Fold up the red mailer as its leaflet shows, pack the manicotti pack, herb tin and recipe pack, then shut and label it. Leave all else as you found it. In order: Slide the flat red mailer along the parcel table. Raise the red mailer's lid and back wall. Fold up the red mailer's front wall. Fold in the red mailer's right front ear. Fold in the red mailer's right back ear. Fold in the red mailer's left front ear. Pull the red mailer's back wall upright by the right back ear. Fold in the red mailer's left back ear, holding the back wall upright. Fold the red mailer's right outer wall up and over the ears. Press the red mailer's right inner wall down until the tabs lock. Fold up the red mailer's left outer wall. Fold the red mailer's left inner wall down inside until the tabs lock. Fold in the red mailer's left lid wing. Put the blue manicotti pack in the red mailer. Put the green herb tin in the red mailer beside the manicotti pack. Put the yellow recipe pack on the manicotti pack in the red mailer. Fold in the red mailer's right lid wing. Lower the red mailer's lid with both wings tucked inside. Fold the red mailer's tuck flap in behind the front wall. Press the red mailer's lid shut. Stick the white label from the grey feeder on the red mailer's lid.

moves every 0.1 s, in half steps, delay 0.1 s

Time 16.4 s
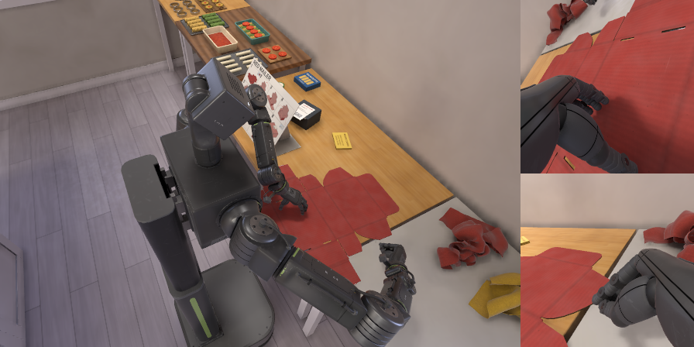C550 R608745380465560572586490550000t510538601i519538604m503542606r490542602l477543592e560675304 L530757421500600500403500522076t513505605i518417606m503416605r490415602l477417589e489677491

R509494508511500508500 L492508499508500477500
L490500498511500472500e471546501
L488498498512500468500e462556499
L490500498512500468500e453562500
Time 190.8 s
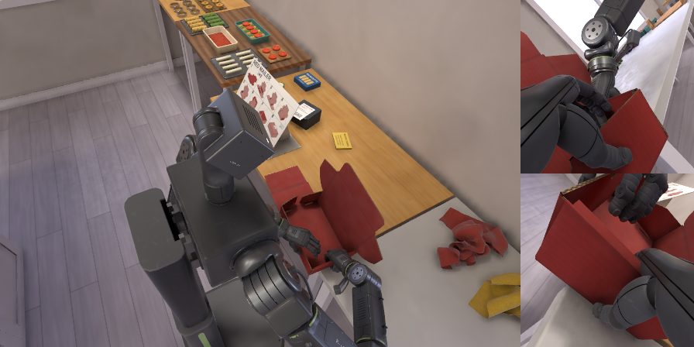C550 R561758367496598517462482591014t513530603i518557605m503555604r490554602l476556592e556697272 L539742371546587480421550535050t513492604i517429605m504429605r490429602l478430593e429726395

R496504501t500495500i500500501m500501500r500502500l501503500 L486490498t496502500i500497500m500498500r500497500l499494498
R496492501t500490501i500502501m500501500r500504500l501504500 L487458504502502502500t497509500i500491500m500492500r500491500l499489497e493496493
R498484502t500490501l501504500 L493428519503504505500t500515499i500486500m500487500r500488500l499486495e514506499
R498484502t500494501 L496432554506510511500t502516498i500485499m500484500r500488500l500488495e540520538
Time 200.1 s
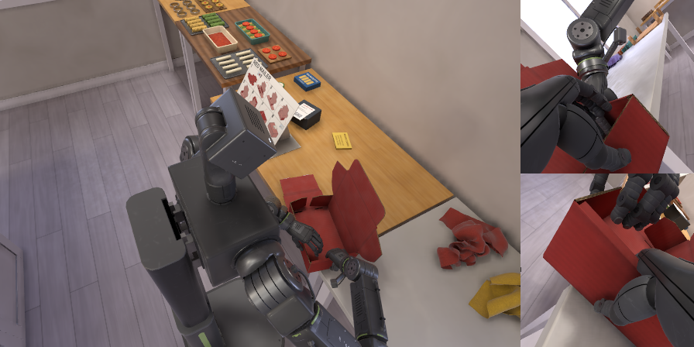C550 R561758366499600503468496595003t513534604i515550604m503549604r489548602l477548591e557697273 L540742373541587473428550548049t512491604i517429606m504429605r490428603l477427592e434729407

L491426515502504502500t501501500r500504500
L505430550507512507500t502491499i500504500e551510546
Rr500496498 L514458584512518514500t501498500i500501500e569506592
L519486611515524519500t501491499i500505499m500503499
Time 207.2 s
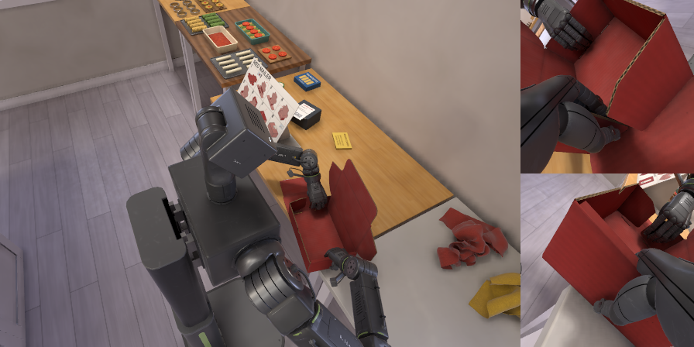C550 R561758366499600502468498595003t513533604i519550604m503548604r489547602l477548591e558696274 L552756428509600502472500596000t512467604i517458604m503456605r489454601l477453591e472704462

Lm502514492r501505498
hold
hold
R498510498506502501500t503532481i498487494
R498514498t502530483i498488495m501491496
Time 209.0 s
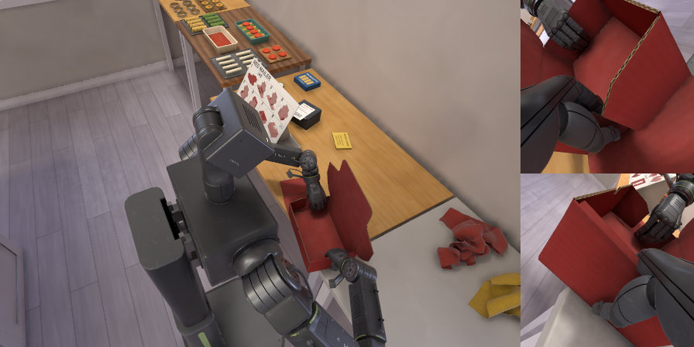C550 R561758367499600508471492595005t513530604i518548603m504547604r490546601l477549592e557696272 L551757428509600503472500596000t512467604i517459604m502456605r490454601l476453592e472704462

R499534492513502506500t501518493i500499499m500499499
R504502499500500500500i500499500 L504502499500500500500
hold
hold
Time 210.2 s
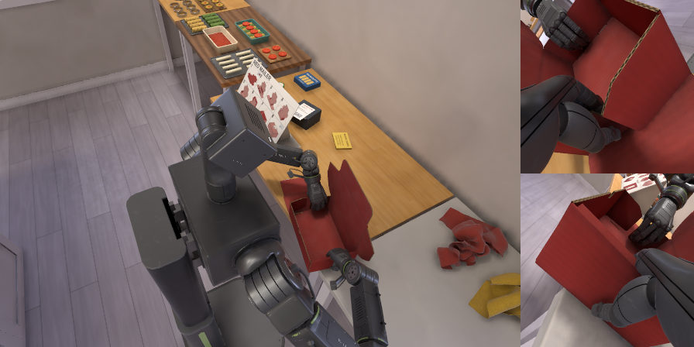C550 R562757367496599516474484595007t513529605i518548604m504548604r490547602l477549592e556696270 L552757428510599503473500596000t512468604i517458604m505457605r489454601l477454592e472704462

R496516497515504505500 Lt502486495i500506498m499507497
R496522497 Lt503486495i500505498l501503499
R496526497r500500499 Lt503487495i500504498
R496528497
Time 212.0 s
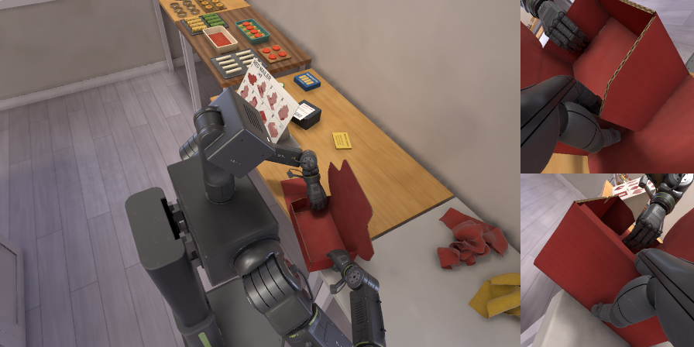C550 R562757367496598521475479594008t513528605i517549603m504548604r489547602l476550592e555696270 L552757428511599503473500596000t511469604i517458604m504457605r489454602l477453591e472704462

hold
Ri501500500
R500504500r500499500
R498504500
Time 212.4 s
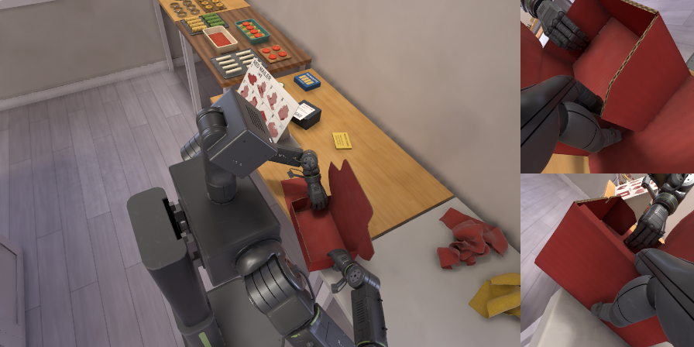C550 R562757368496598519473480594007t514529605i517549603m503548604r489547602l477549592e555696270 L553757428511599503473500596000t512469604i518458604m504457605r489454602l477454591e472704462

R498506500504504503500 L496502499l500501500
R496514497505506505500r500500499 L496506499t504490497
R494516497505508505500l499500500 L494510499
R495512495t500515495
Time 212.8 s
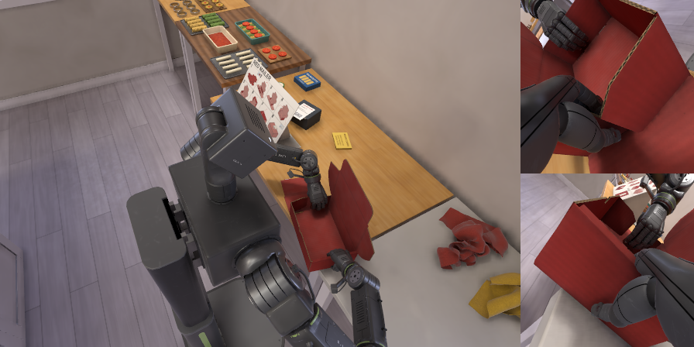C550 R562757368495598520475479594008t513529605i518549603m503548604r489548602l476550592e555696269 L552757428511599503473500596000t512469604i518458604m504457605r489454602l477453592e472704462

R495508495r501499500l501499499
hold
hold
Rr500498499l500500501
Rl500501500
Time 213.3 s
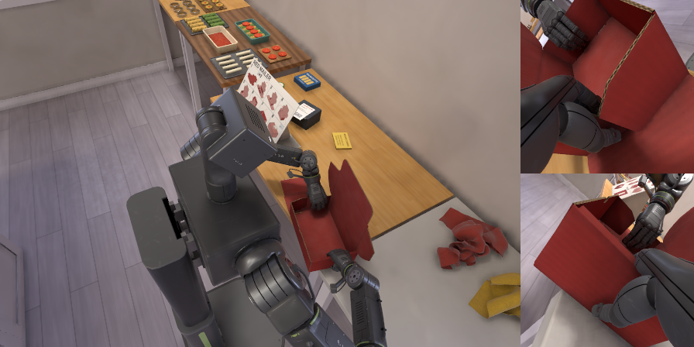C550 R562757368495598520475480595008t512529605i518549603m503548605r490548602l476552592e555696269 L552757428511599503473500596000t512469604i518458604m504457605r489454602l477453592e472704462

Rt502515495
R496512497l500498499
R496520497l500499500
R494530497
R494540497t501515495l502499500
R492544497r500499500
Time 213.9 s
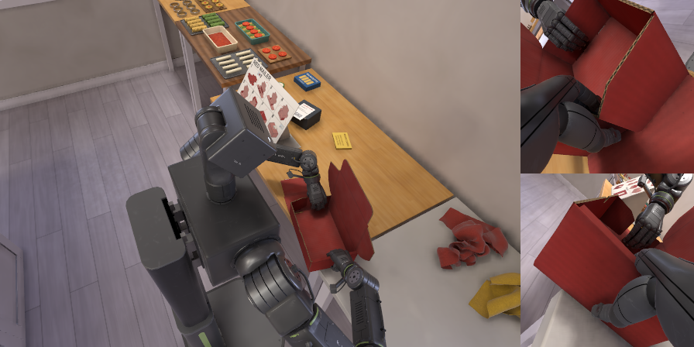C550 R562757368496598521475479595008t513528605i518549603m503548604r490547602l475552592e555696269 L552757428512599503473500596000t512469604i518458604m504457605r489454602l477453592e472704462

R495544495
R502502500500500500500l501499500 L502500500500500500500
Lt505490497r500500501l502502499
hold
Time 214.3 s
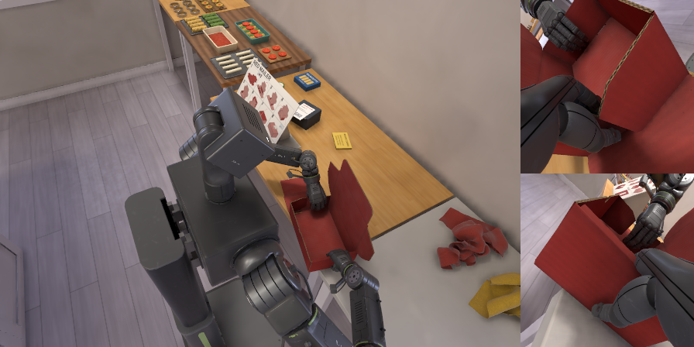C550 R562757367496598519473481594007t513529605i518549603m503548605r489548602l476552592e555696270 L552757428512599503474500596000t512469605i518458604m504457605r489454602l477454591e472704462

hold
Lt502490497m500505498r500502499l499500500
R498504500504504503500t501524490i499495498m500496498r500498499 L498504500t504480492i499508496m500508496r501504498
R494504497503506505500t504536480i499488495m500493496r501497498l500498500 L496506501t506468482i499515491m501512493r501505498l500501500
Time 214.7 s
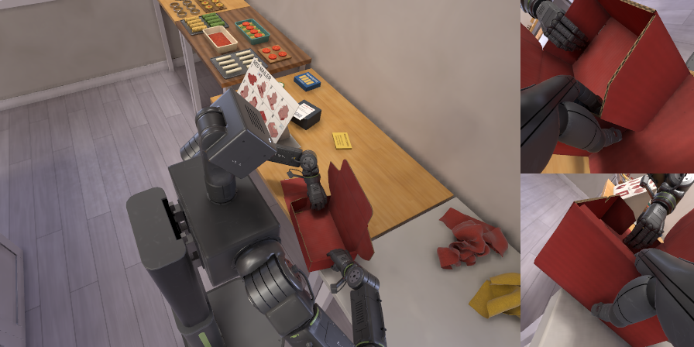C550 R562757368496598520474480594007t513529605i518549603m503548604r489548602l476552592e555696269 L552757428512599503474500596000t512469604i517458604m503457605r489454602l477454591e472704462

R494504497503506505500t505540475i499486494m500491496r501496498 L496508501t508463477i499517490m501513492r501505498l500502499
Rt506540475r501495498l501497499 Li499517490m502514492
Rm501492496r500496498
R494506497506504503500
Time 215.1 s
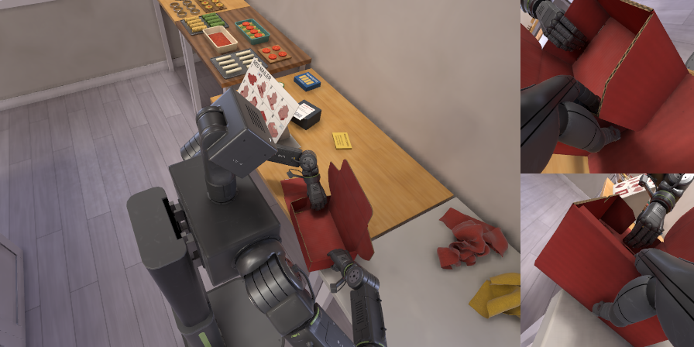C550 R562757367496598519475481595004t513531604i516547603m503547604r490547602l476550591e555696269 L552757428512599503474500597000t512467604i517459604m504457605r490455602l477454591e471704462

R494508499l500499500
R494514499
R496520499
R496526499t506540475
R494528497
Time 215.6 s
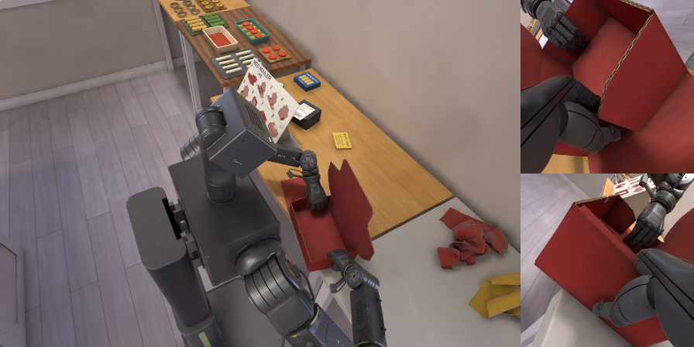C550 R562757367496598519475480595004t513530604i516547603m503547604r489547601l476551591e555696269 L552757428512599503474500597000t512467604i517458604m504457605r490455602l477454591e472704462

R494528497
hold
hold
R494528497501506504500t502522490i500493497m500496498r500498499l501499500 L498504500
R497528495497506504500t500499500i500499500m500499500r500499500l501500500 L498502500
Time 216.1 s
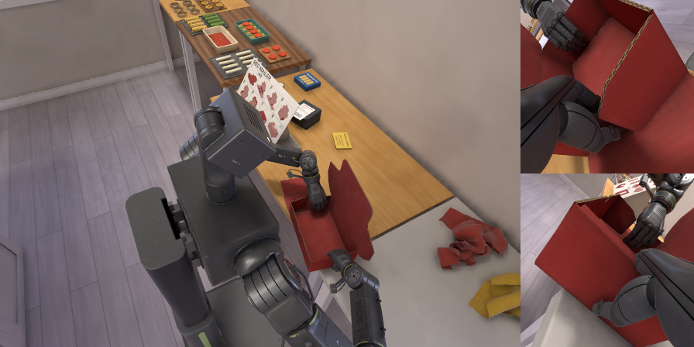C550 R562757367496598519475481595004t513530604i516547603m503547604r489547601l475551591e555696270 L552757428512599503474500597000t512467604i517459604m504457605r490455602l477454591e472704462

R497528495495506503500i500501500m500501500r500501500l500501500 L498498500
R497528493494504501500t500499500i500502500m500502500r500502500l500502500 L496496501
R495528491492504501500t500499500i500502500m500502500r500502500l500503500
R495530491490504500500t500498500i500502500m500502500r500503500
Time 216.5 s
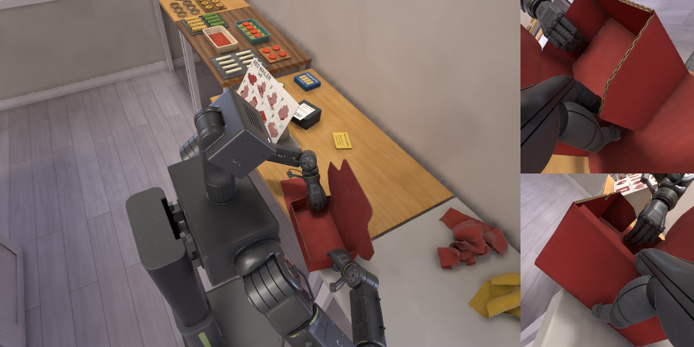C550 R562757367497599516475483595009t513528605i516550603m503550605r489550602l475554592e555696270 L552757428512599503474500597000t512467604i517458604m504457605r490455602l477454591e471704462

Rl501502500
Ri500501500m500501499r500501499
R495530493493502503500
R495532495 L500498500
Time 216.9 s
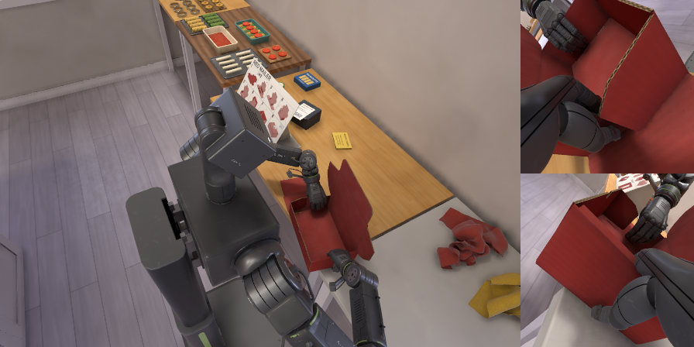C550 R562757367497599514476485596013t513527605i516552604m503552604r489552601l475556592e556696270 L552757428512599503474500597000t512467604i517458604m504457605r490455602l477454591e471704462

Rr500499500
Ri500499499m501499499
Ri500498500m500499500l501499500
R497528493i500497500
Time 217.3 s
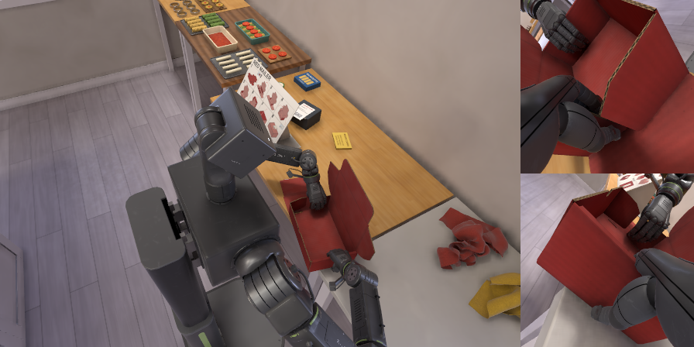C550 R562757367497599513476486596012t513527605i516552603m504551603r489551601l475556592e556696270 L552757428512599503474500597000t512467604i517458604m504457605r490455602l477454591e472704462

Ri500497500
Rl501499500
hold
Ri500497499
R497520495496502501500 L500500500
R498514498494504501500 L500502500
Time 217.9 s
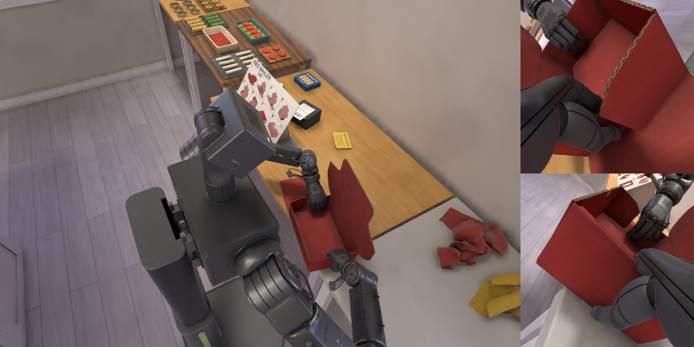C550 R562757367497599513476487596012t513527605i516550603m503551604r489551601l475555591e556696270 L552757428512599503474500597000t512467604i517458604m504457605r490455602l477454591e471704462

R500506500492506501500i500496499
R502500502490506498500t500504500i502504502m500500502r500499501l502500500 L500502500t508465478m501515491l501502500
Rt500506500i502505502m500497501r500496501
R500502502494502499500r501501500l501500500
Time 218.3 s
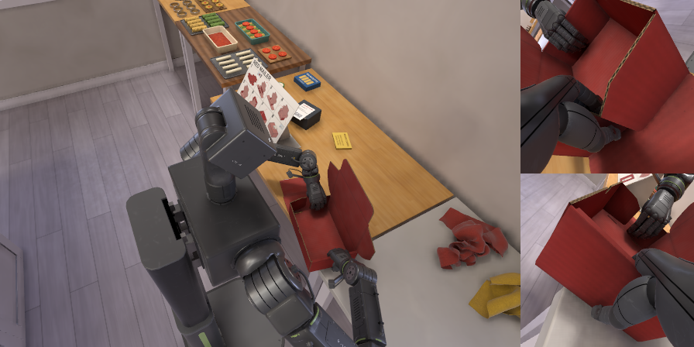C550 R562757367498600509479491597011t513529605i517553605m503551606r489551603l477555591e556696271 L552757428512599503474500597000t513467604i517458604m503457605r490455602l478454591e471704462

Rt500506500
R498502500496500501500t501508497i500496499r501497499 L498502500500498500500
R500502500496496501500t503523489i499487496m501493497r500497499 L490504498500494500500
R502502502498490500500t505535478i499480492m501489494r500496499l500499500 L482504497500490500500
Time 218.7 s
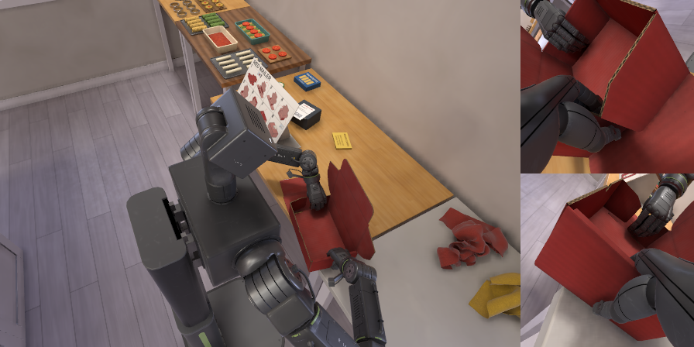C550 R562757367498600507478493597005t513533604i518551604m503551606r490551602l477555591e557697272 L552757428512599503473500596000t513467604i517458604m503457605r490455602l478454591e471704462

R504502503500486500500t506537476i499482492m501486493r500494498l500498500 L474504495500486500500
R504500503500486500500i499482492 L470502495500484500500
R506500503500486500500 L470502495498484500500
R506500503500486500500r501493498l500498500 L470504495498484500500
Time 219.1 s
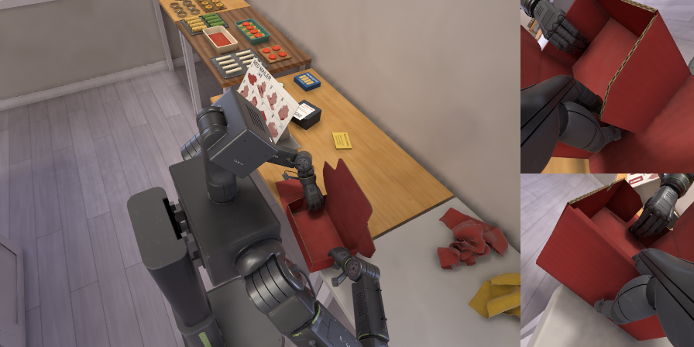C550 R563757368498600506470493595003t512534604i514550604m503550605r489551602l477553591e558696274 L548757427512599504465500594000t513467604i517458604m503457605r490456602l478455591e465704463

R506500503500486500500 L472504495498484500500
R506500501500486500500 L471504493500484502500
R506500501500486500500 L471504493500484502500
R506500501500486500500 L473504493500484502500
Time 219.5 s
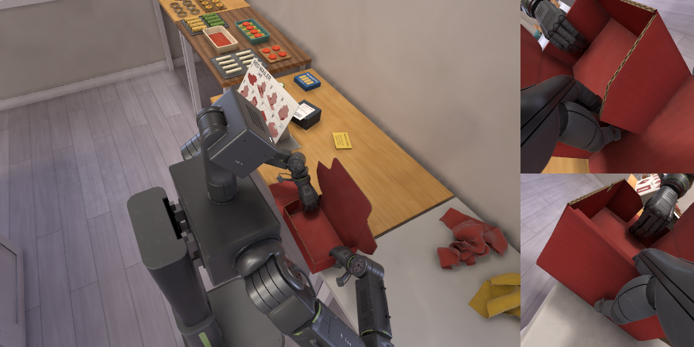C550 R564757368497600506461493592003t512534604i514550604m503550605r490551602l477552592e559697276 L544757426511599505457501590000t513467604i517458604m503457605r490456602l478455591e460703464

L478504496
hold
hold
hold
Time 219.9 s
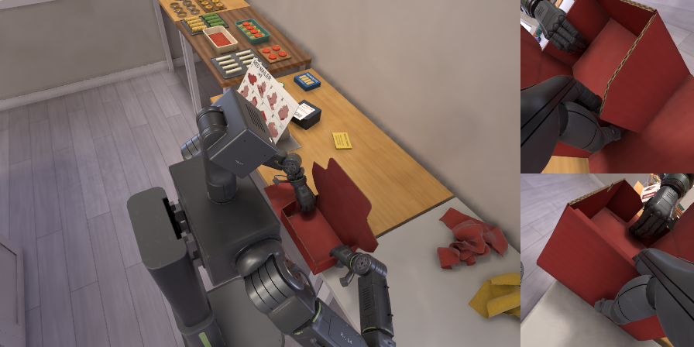C550 R565757368497600506457493590004t512534604i514550604m503550605r489551602l477552592e560697277 L541757426511599505453501588000t512467604i517458604m503457605r490455602l478455591e457703465

hold
Rt502520491i502490496m500493497r500496499l500499500
Rt499500500i500499500m500499500r500499500l499500500
Rt500499500i500501500m500501500r500501500l500501500
Rt500499500i499502500m500502500r500502500l500502500 Lt507465479m501515490l499502499
Rt500499500i499502500m500502500r500503500l500503500
Rt500498500i499502500m500502500r500503500l500503500
Rt500489499i500509500m500506499r500506500l500505500
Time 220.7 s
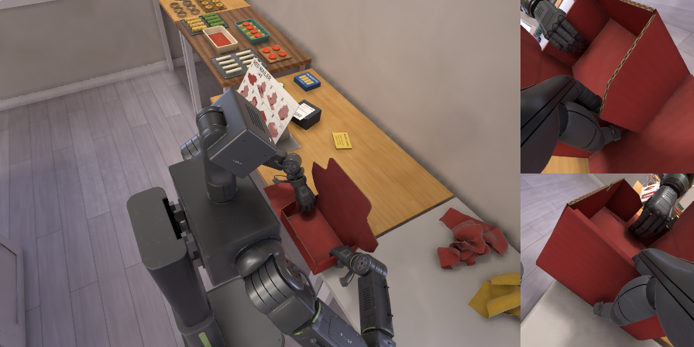C550 R565757368497600506458493590009t512531604i514553604m503553606r489554603l476555592e560697277 L541757426511599505453501588000t512467604i517458604m504457604r490456602l477455591e457703465

Rt501490500i502507501m500505500r500504499l500507500
Ri502505501m500503500l501507500
Ri503500501l501503500
R498488500t500494500i502504500m500505499r500505500l500505500
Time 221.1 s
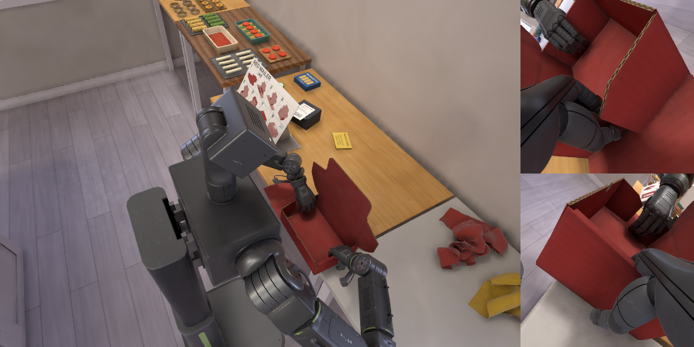C550 R565757368497600506458494590025t513522604i516560605m503558606r489558602l477562592e560697277 L541757426511599505453501588000t512467604i517458604m504457604r490456602l477455591e457703465

R498464500t500494500r500506500
R500440500502502500500m500505500l500503500
R500426502500504500500t500497500
R498424502500504500500
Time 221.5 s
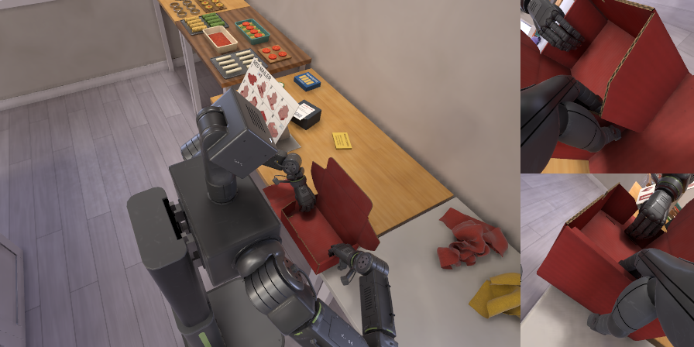C550 R565750368497600506458493591035t513516604i517564605m503563605r489564602l477566592e561694275 L541757426510599505453501588000t513467604i517458604m504458604r490456602l477456591e457703465

R500422502500504500500e514466490
R492432521500504500500t500505500i500495500m500495500r500495500l500495500 Lt503481492i499509496m500507496r500502499
R480448555 Lt499500500i500501500m500501500r500499500l500499500
R468472588500504500500t500505500i500495500m500494500 L498502500t500501500i500499500m500499500
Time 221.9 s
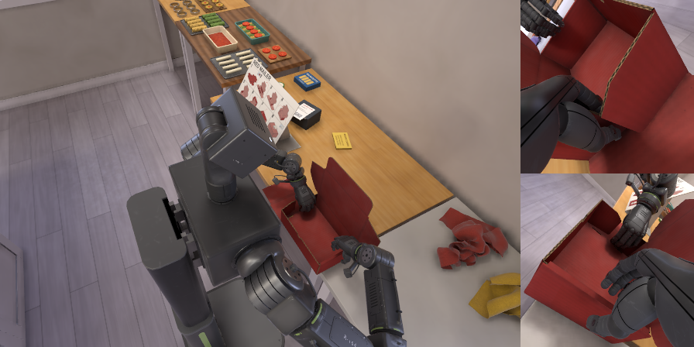C550 R565738370497600506461493592032t513517604i517562605m503561606r489562602l477564592e564690276 L541757426510599505453501588000t513468604i517458604m504457604r490456602l477456591e457703465

R463494607500504500500t500504500i500495500m500494500r500495500l500495500 Lt500501500i501499500m500498500r500498500l500498500
R465524604500506500500t500504500i500495500m500494500l500495500 L498500502t501501500i500498500m500498500r500497500l500497500
R472556588t500504500i500495500m500494500r500495500l500495500 Lt501502500i500497500m500497500r500497500l499497500
R480584566t500504500i500495500m500494500r500495500l500495500 L496486499t500505500i500494500m500494500r500494500l499494500
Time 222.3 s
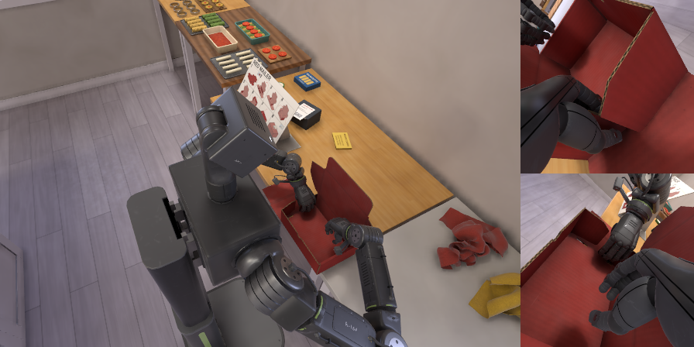C550 R559738387497600505463494593020t513522604i517555605m503554606r489556602l477558592e566697292 L541757426510599505453501588002t513470605i518456604m504455605r490454602l477453591e457703465

R488602545t500504500i500495500m500494500r500495500l500495500 L494464497t500509500i500488501m500488501r500489500l498488501
R493600527t500504500i500495500m500494500r500495500l500495500 L492444499t500514500i500483501m500484501r500484501l499487501
R496580513t500504500i500495500m500494500r500495500l500495500 L490434500t500516500i500480501m500483501r500482501l500484501
R497556506t500504500i500495500m500494500r500495500l500495500 L489432502t500518500i500480500m500482500r500486501l500484501
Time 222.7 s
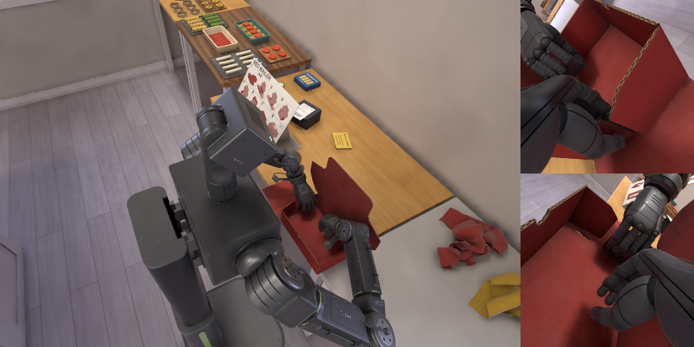C550 R557754396497600505464494593009t513527604i517550605m503547606r489550602l477552592e562705299 L540751426510599505453501588027t513481605i518442605m504441605r490440602l475441592e456700467

R498538502t500504500i500494500r500495500l500495500 L490432500t500518500i500481500m500482500r500482500l501482498
R498528498t500505500i500494500r500495500l500495500 L486442508496488497500t500519499i500484500m500481499r500482500l501485496
Rr500496500l500496500 L478458520491468494500t500516499i500486499m500483500r500482499l502489495
Rt499505500 L471474536485448493500i500491499
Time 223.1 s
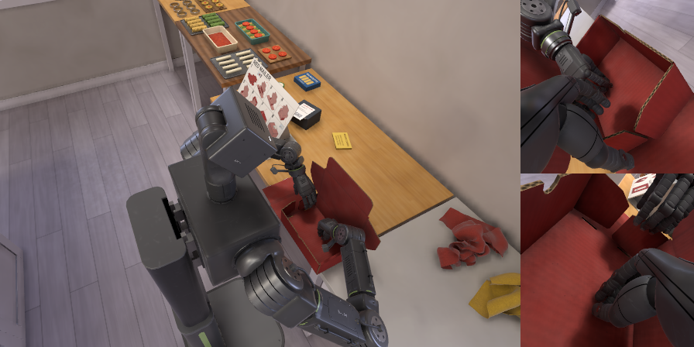C550 R557759396498600506464494593000t513531604i517543606m503542606r489544602l477546592e561706300 L538740427511599505450502586072t513503605i518418606m504419605r490418603l477422590e452695470

R498522502t500505500 L466484543481438493500i500495499r500494499l500494497
Rt500502499i500498499m500499499 L466484545479434490500l499494497
Rt501517493i499490496m501495497 L464484542479436490500
Rt504531483i499483492m501492495 L469486535482440489500l499496498e417476487
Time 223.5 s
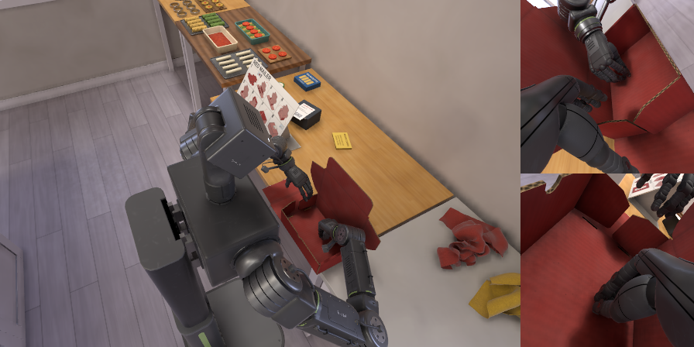C550 R557759396498600506464494593000t513532605i517542605m503541605r489542602l477544592e562706300 L532736433516599499422513561081t513510603i518411604m504411606r490410602l477415587e437687472

Rt506540474i498479488m501490494 L473490528486446489500e414536448
Rt506537475 L473496526488450490500e409592405
R498520500499500506500t507534477i498479488 L468502529490446488500e407622361
R499518496496500511500t507531478 L460510529493440484500e414626324
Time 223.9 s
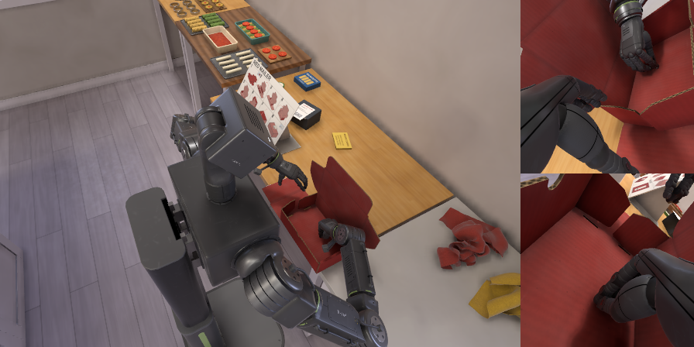C550 R557759397497600506464493593000t511540602i518538604m504539603r489542602l477544592e561706301 L528734438524597495408524532081t513510603i518411604m504411606r490410602l477412586e422697459

R499518494493500515500 L457518525495434481500e425616294
R499518494493498517500 L456524521498434479500e445598273
R499518494493498517500 L452532516500434478500e464572258
R499518494493498519500 L445538513501438474500e479540254
